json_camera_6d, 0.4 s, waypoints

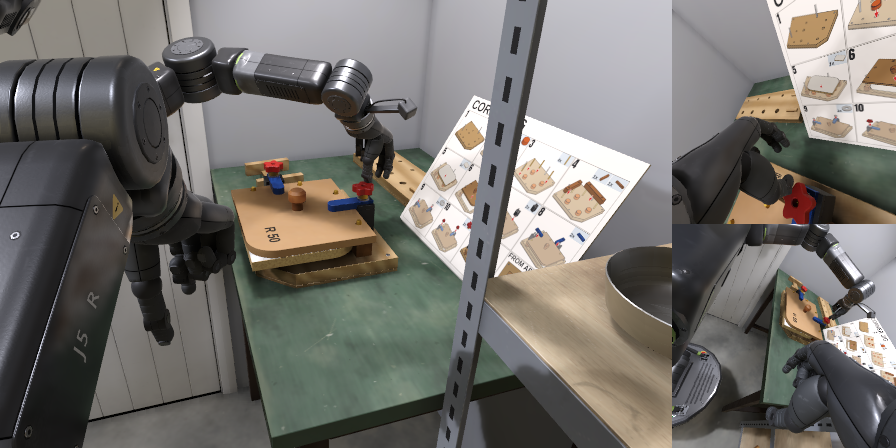R -145 72 433, 0 88 47, 3 -47 88, 35, tips 15 12 124, 15 81 125, 6 43 75, -10 40 67, -21 39 59. L 80 -93 956, 0 88 47, -47 42 -78, 39, tips 8 -26 123, 23 -80 126, 6 -80 125, -10 -41 66, -21 -39 59. Base. Camera 492, 1 -88 -47
{"right": {"position": [-0.145, 0.072, 0.433], "rotation": [-1.000, -0.017, 0.024, 0.029, -0.468, 0.883], "gripper": 0.035, "thumb": [0.015, 0.012, 0.124], "index": [0.015, 0.081, 0.125], "middle": [0.006, 0.043, 0.075], "ring": [-0.010, 0.040, 0.067], "little": [-0.021, 0.039, 0.059]}, "left": {"position": [0.080, -0.093, 0.956], "rotation": [0.883, 0.225, -0.412, -0.470, 0.417, -0.778], "gripper": 0.039, "thumb": [0.008, -0.026, 0.123], "index": [0.023, -0.080, 0.126], "middle": [0.006, -0.080, 0.125], "ring": [-0.010, -0.041, 0.066], "little": [-0.021, -0.039, 0.059]}, "base": [0.000, 0.000, 0.000]}

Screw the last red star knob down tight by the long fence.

{"right": {"position": [-0.144, 0.074, 0.431], "rotation": [-1.000, -0.019, 0.024, 0.030, -0.470, 0.882], "gripper": 0.035, "thumb": [0.015, 0.012, 0.124], "index": [0.015, 0.081, 0.125], "middle": [0.006, 0.043, 0.075], "ring": [-0.010, 0.041, 0.066], "little": [-0.021, 0.038, 0.059]}, "left": {"position": [0.069, -0.079, 0.933], "rotation": [0.883, 0.224, -0.412, -0.469, 0.418, -0.778], "gripper": 0.054, "thumb": [0.021, -0.009, 0.124], "index": [0.023, -0.080, 0.126], "middle": [0.006, -0.080, 0.125], "ring": [-0.010, -0.041, 0.066], "little": [-0.021, -0.039, 0.059]}, "base": [0.000, 0.000, -0.001]}
